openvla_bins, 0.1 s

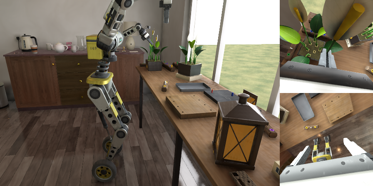R 161 -444 1213, -1 93 35, -7 35 -93, 110. L 117 -492 1952, 64 65 41, 25 32 -91, 4. Base. Camera 1315, 1 -94 -35

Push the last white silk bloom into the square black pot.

128 128 128 128 128 128 255 132 130 143 129 133 125 0 128 128 128
